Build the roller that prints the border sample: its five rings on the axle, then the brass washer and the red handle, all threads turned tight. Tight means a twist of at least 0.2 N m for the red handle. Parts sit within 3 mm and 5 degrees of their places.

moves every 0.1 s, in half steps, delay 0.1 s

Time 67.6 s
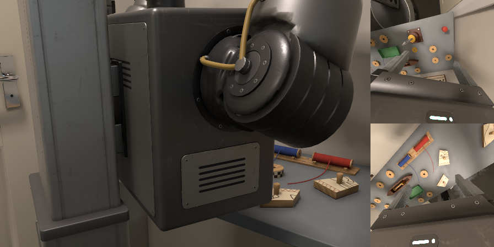C515 R577520458500600500544500410110e556439390 L438511526500600500456500590110e501438504

hold
L510500492
L524500480
L546498463
L569498445
L585498433
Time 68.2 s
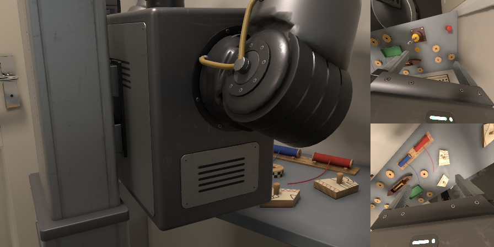C515 R576520458500600500545500410110e556439390 L445511521500600500456500590110e506439501

L589500429
L575500439
L555500455
L530500472
hold
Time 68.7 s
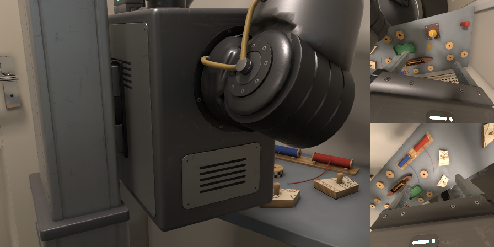C515 R577520458500600500544500410110e555439390 L463511506500600500456499590110e526445485

L502500498
hold
hold
B500500502
B500500511
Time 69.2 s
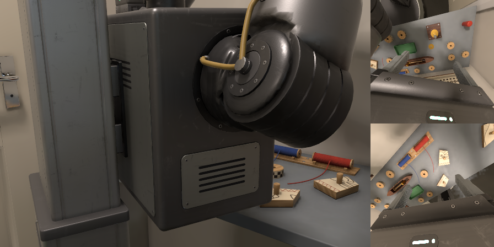C515 R577520458500600500545500410110e556439390 L464511506500600500456500590110e528445483

B500500527
L496500500 B500500546
R496500504 B500500559
B500500564
L498500500 B500500564
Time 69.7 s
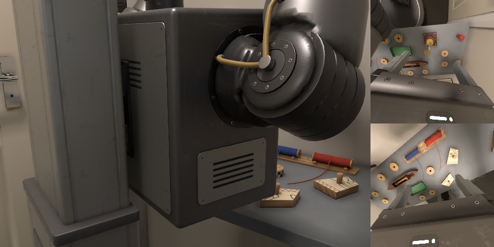C515 R566520471500600500557500418110e556439398 L448511502500600500443500582110e517445488

B500500558
B500500547
B500500530
L502500500 B499500512
R504500496 L504500500 B494500497
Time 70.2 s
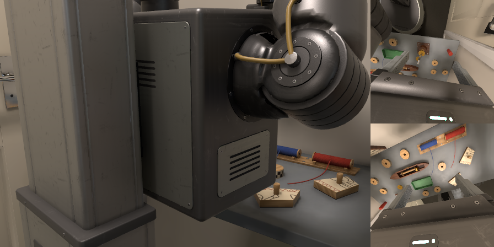C515 R552520485500600500570499429110e553439413 L429511494500600500430500572110e498445493

B486500488
B476500481
B466501475
R496496496 L496498496 B457501468
L498498496 B450502464
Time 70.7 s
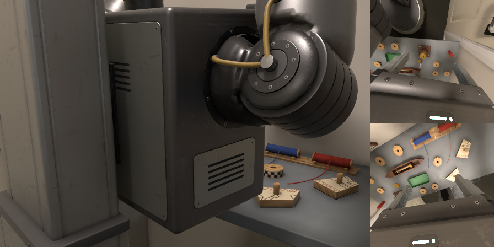C515 R549521472500600499565500424110e547439403 L428512490500600500435500576110e496445485

B443502460
B438503456
B434503454
B431503451
B429503451
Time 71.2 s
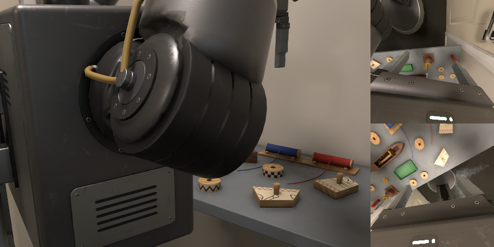C515 R536520440500600500553500415110e525439373 L419511477500600500447500585110e486445462

B429503450
B431503452
B435503454
B440503457
B445502462
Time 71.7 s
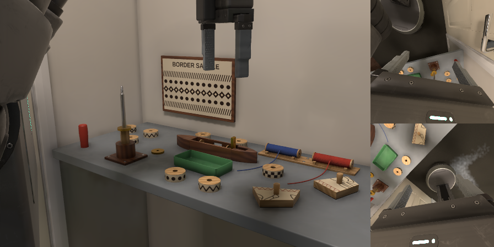C515 R515520406500600500536500407110e491439342 L406511463500600500464500593110e470445437

B452502467
B459502472
B467501477
B477501486
R502502504 L502502502 B487501491
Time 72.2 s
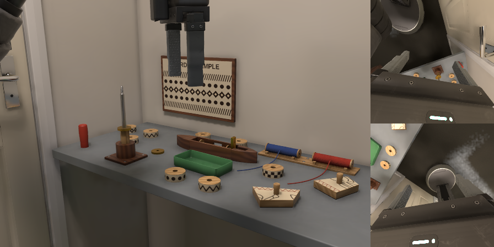C515 R500520388500600500527500404110e466439326 L398511457500600500474500596110e457445423

hold
hold
hold
hold
hold
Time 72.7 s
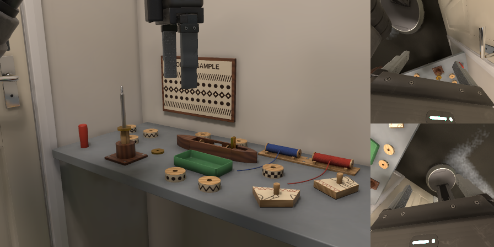C515 R498521387500600500525500403110e463439324 L397512457500600500475500597110e454445421

hold
hold
hold
hold
hold
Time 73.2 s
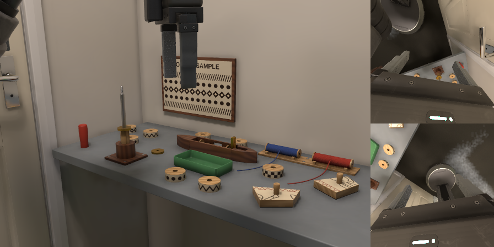C515 R498520387500600500525500403110e463439324 L397511456500600500475500597110e455445421

L514506506500506502464
L532514512500516504500
L556524523498526506500
L572530531498534508500e530526470
L580534533500538508500e528526460
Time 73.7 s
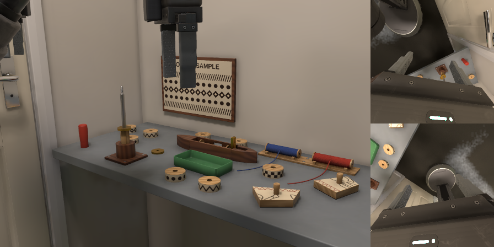C515 R498520386500600500525500403110e463439324 L405515460496600499488501599086e459449420

L582534533502540508500e523522456
L582534535502540508500e524524468
L584536537502540508500e518518470
L584536537502540506500e522526478
L584536537504540506500e518524480
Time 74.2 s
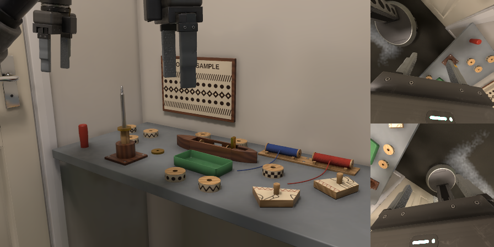C515 R498520386500600500525500403110e463439324 L426524468488599502523501597074e466455412

L582534537506540506500e516522484
L584534537506540506500e520526488
L584534537506540506500e524534496
L586534539506540508500e516524496
L584534539506538506500e514522496
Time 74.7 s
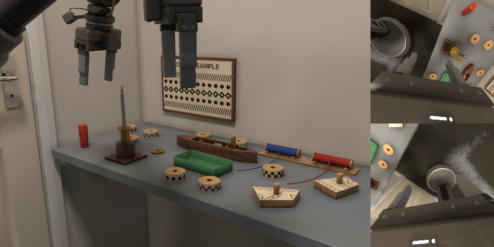C515 R498520386500600500525500403110e463439324 L447533478484598510555501584074e471463409

L584534539506538506500e520530502
L584534539508540504500
L586534539508540504500
L586534539508540504500
L586534539508540504500
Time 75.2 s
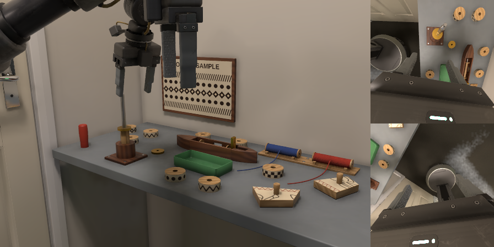C515 R498520386500600500525500403110e463439324 L468542487483596521580501561074e476471409

L586534539510540502500
L588534539510540502500
L590534541510540502500
L588532541510540502500
L588532541510540500500
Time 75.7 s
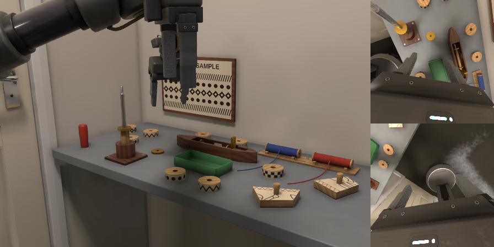C515 R498520386500600500525500403110e463439324 L490551497489594533595501530074e481482413

L588532539510540500500
L588534539510540500500
L590532539510540498492
L590532537510540498500
L590532539512540496500
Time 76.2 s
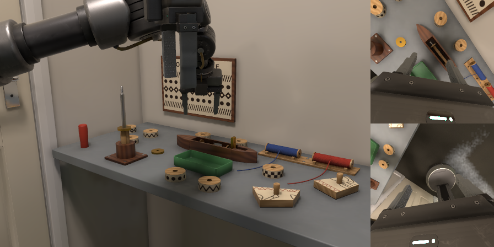C515 R498520386500600500525500403110e463439324 L513560506501591541600500495070e484492421

L590534539510540496500
L588532537510540496500
L578536533510536496500
L566540527508530496500
L540538518504518496500
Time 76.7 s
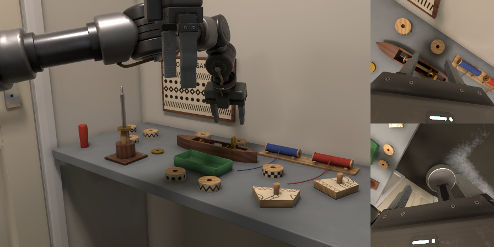C515 R498520387500600500525500403110e463439324 L534570515517587545593500463066e484502432

L518530508502508498500
L506516502
hold
hold
hold
hold
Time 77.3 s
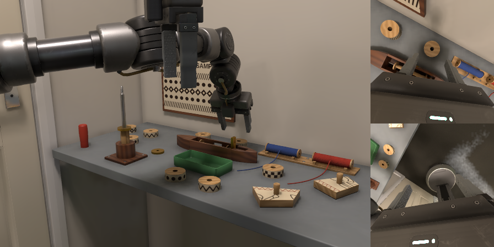C515 R498520386500600500525500403110e463439324 L538575516521587545591500458066e484507437

hold
L502512510
L506526522
L510550536
L514564540
L512558534
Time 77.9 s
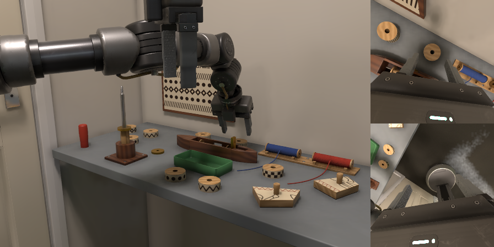C515 R498520386500600500525500403110e463439324 L539580520521587545591500458066e482511444

L510540522500500498460
L506520510500500498460
L504506502500500500460
L502502500502500500460
L500500500500502500490
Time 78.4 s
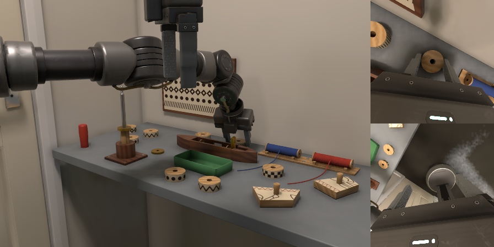C515 R498520386500600500525500403110e463439324 L541590525521587545591500459051e477519456

L500500500500500500490
L500500502500500500490
hold
hold
hold
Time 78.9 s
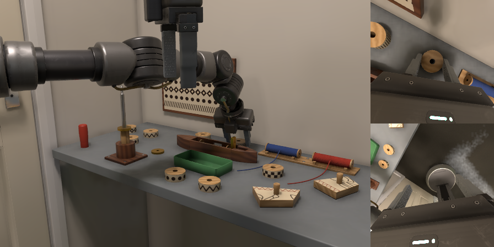C515 R498520387500600500525500403110e463439324 L541590525521587545591500458051e477519456

L498482498
L494460498
L484430494
L470410490
L452406483
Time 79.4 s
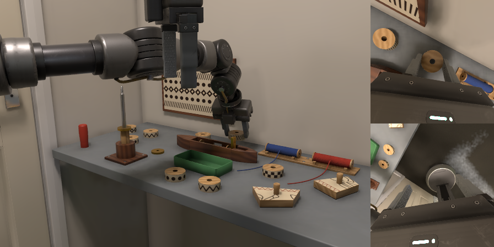C515 R498520387500600500525500403110e463439324 L539580525521587545591500458051e479514451

L432414481
L418430479500502502500
L408442477
L404450475e507462442
L404450475e501458452
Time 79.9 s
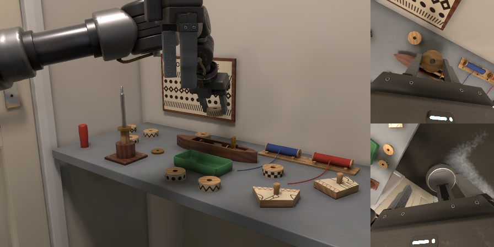C515 R498520387500600500525500403110e463439324 L520561520522586545590500457051e484500432

L402452473
L400452475500502502500
L400452475
L404452475
L404450475
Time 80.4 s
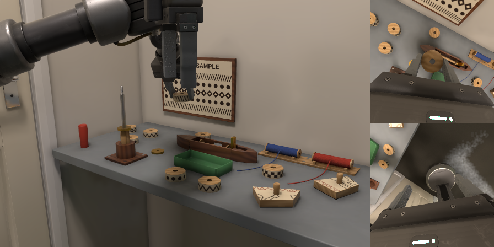C515 R498520386500600500525500403110e463439324 L498549514522586546590500456051e483490422

L402450475498502502500e472426494
L402452475e466418496
L402452475e460416498
L402452475e456420497
L408456477498502502500e456426501
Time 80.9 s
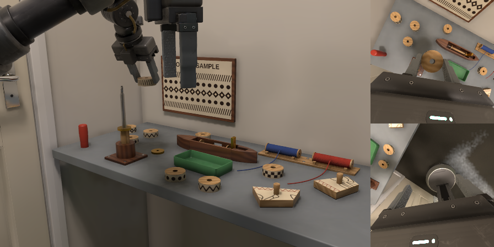C515 R498520387500600500525500403110e463439324 L471535507523586545589500455051e477473419

L424476481e468452506
L442500485
L468518492
L488522498
L498520500
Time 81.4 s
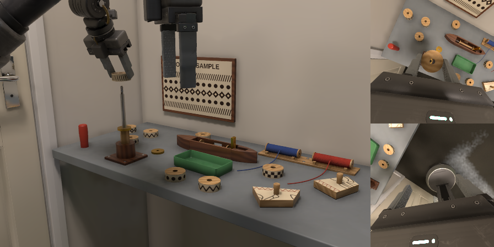C515 R498520387500600500525500403110e463439324 L456533504523587544589500454051e470462421

L500512500
hold
L498502500
hold
hold
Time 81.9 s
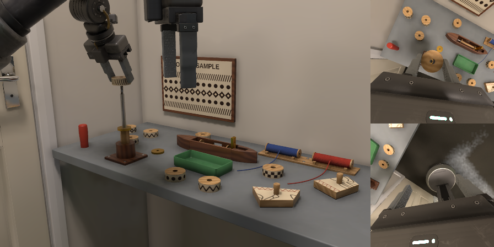C515 R498520386500600500525500403110e463439324 L456535504523587544589500454051e471464422

hold
L500510500
L500522500
L500534500
L500538500
L500546500
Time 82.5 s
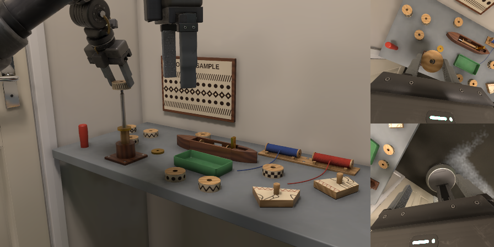C515 R498520386500600500525500403110e463439324 L456539504522587544589500454051e472466423

L500554500
L500572500
L500584500
L500580500e520552526
L500566500
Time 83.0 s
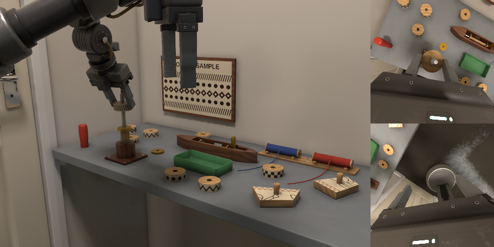C515 R498520386500600500525500403110e463439324 L456556504522587544589500454051e477477429

L500544498
L498526498
L500512498
hold
hold
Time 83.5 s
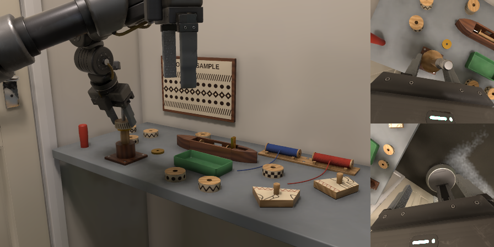C515 R498520386500600500525500403110e463439324 L456566504523587544589500454051e480485433

L500500500500500500500
hold
L500500500500500500512
hold
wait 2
L498490498500500500511
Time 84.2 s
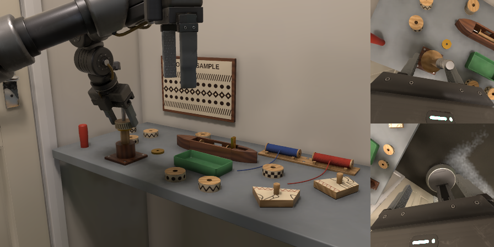C515 R498520387500600500525500403110e463439324 L456566504523587544589500454063e480485433

L496474494
L494448488
L490420482
L488400476
L488394476
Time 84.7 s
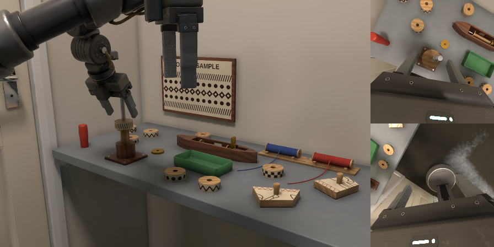C515 R498520387500600500525500403110e463439324 L455557502523587545589500454074e477477429

L490402486500502500500
L496414502e464440470
L504442528500504500500
L513476556500506500500
L521510580500506500500
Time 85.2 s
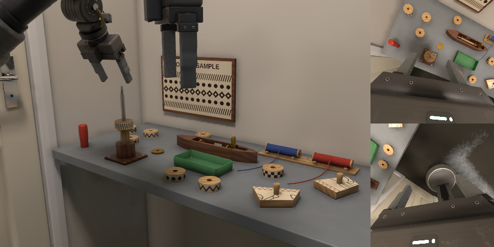C515 R498520386500600500525500403110e463439324 L453534500524586544588500453074e469460420

L527534590500508500500
L527544592500508500500
L527546592500508500500
L525548592502508498500
L523552592502508498500
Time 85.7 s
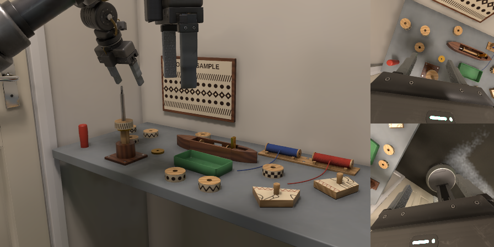C515 R498520387500600500525500403110e463439324 L459541523526587542585500447074e468467441

L509560578502508498492
L489568552500510500500
L466572520502510500500e485534552
L446574491502508500500
L440574473502506498500
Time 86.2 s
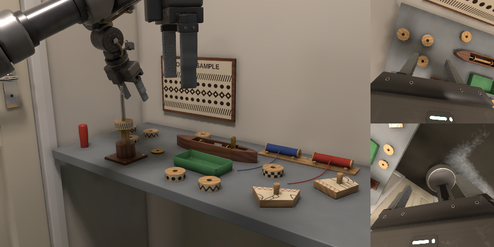C515 R498520387500600500525500403110e463439324 L461555539529587540581500441066e465478459

L446576471500506500500
L462564480
L480546490500502500500
L494526496
hold
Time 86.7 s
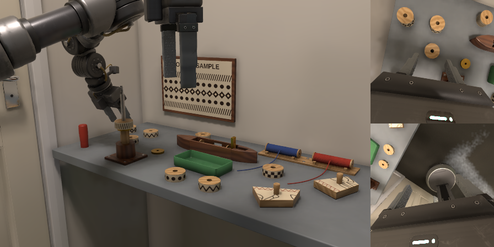C515 R498520387500600500525500403110e463439324 L448573534531586539578500437066e463486467

hold
hold
hold
L506514506
L512530514
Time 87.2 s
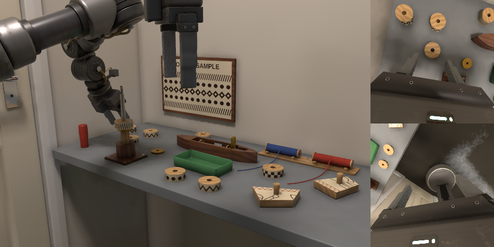C515 R498520387500600500525500403110e463439324 L448575534532586539578500437066e463487467

L520554524
L524566530
L522560526
L516540518500500500460
L508520510500500500460
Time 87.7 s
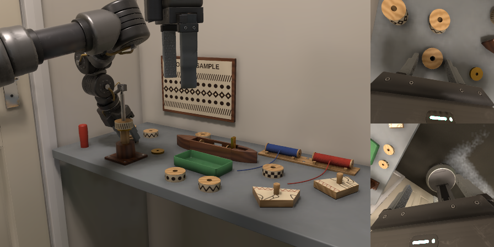C515 R498520387500600500525500403110e463439324 L453588540531587539578500437066e465498470

L502508504500500500460
L500502500500500500460
L500500500500500500460
L500500500500500500490
L500500500500500500490
L500500500500500500490
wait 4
L500482500
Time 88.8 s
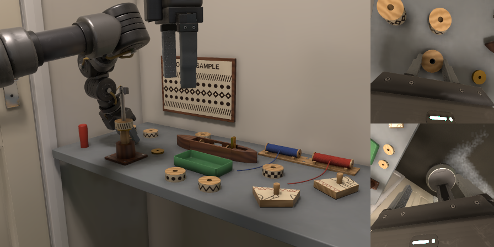C515 R498520387500600500525500403110e463439324 L454590541531587539578500437047e465501471

L500458500
L500426498
L500404498
L500390498e486418480
L500390498
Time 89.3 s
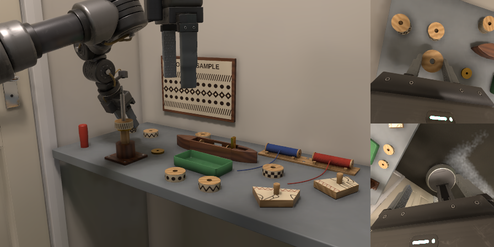C515 R498520387500600500525500403110e463439324 L454574541531587539578500437047e464492469

L500388500
L500388498
L500392488
L502396474e475414454
L505408450500502500500e481414438
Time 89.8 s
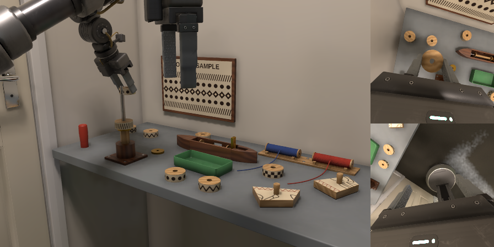C515 R498520387500600500525500403110e463439324 L454546539531587539578500437047e460472462

L505418428e495430422
L505440408500502500500e509450412
L509458400500504500500e501448404
L509472396e501454402
L505482400498504502500e507470408
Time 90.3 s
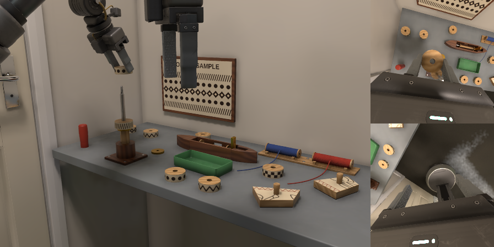C515 R498520387500600500525500403110e463439324 L455529519533586539576500435047e458455442

L503508420e517494436
L505534446
L504544474
L502536494
L500520500
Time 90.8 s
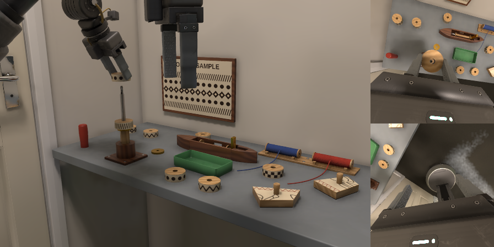C515 R498520386500600500525500403110e463439324 L456533504532587538576500434047e462453427

L498508498
hold
hold
hold
hold
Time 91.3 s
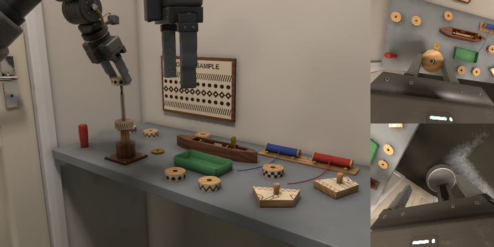C515 R498520386500600500525500403110e463439324 L456536504532587538575500434047e463455429

L500512500
L500526500
L500536500
L500542500
L500554500
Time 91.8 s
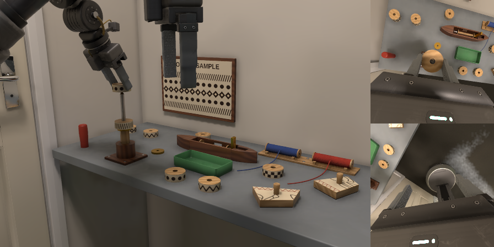C515 R498520387500600500525500403110e463439324 L456541504532587538576500434047e464457431

L500568498
L500576500
L500576500e516546538
L500556500
L500534498
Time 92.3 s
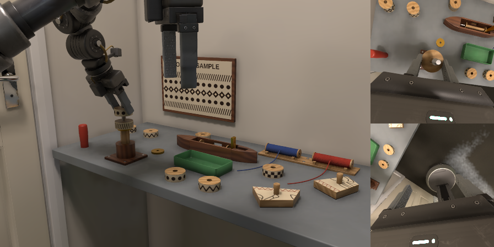C515 R498521387500600500525500403110e463439324 L456559504532587538575500434047e469468439

hold
L500504498
hold
hold
hold
L500500500500500500512
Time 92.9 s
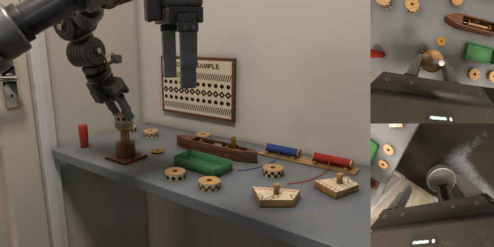C515 R498520386500600500525500403110e463439324 L456562504533587538575500434047e470471441

hold
hold
hold
L498488498500500500515
L494470494
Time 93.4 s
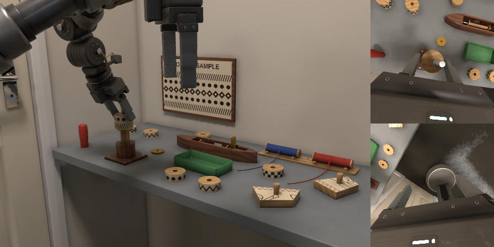C515 R498520387500600500525500403110e463439324 L456562504533587538575500434059e470471441

L488442486
L482414480
L480396478
L480392482500496500500
L482408496500490500500
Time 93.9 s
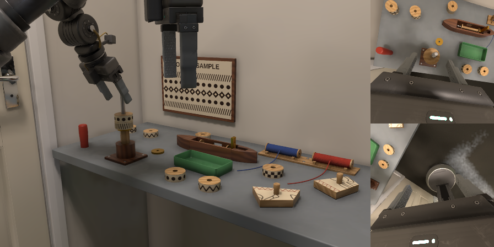C515 R498520387500600500525500403110e463439324 L453546500533587538575500434074e465458432

L486436516500480500500e484474464
L492472536500472500500e502500488
L497504552500466500500
L501526562500462500500
L503534566500460500500
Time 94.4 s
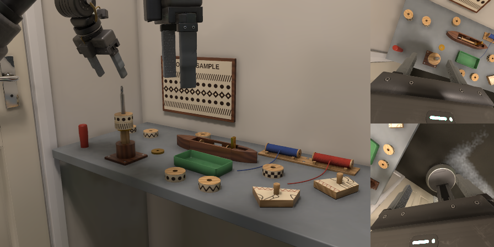C515 R498520386500600500525500403110e463439324 L450532505525586543586500450074e463454426

L503536564500460500500
L503534562500462500500
L501534562502462500500
L501534564502460500500
L503536562500460500500
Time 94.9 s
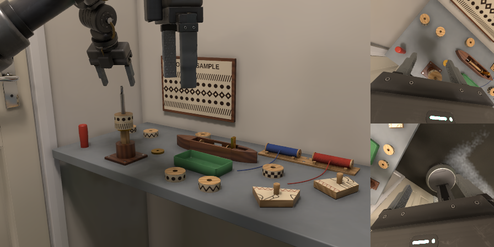C515 R498520386500600500525500403110e463439324 L450541522509587549598500482074e471468434

L503536562500460500500
L501534562502462500500e504536542
L501534562502462500500
L501534560500460500500
L501534560500460500500
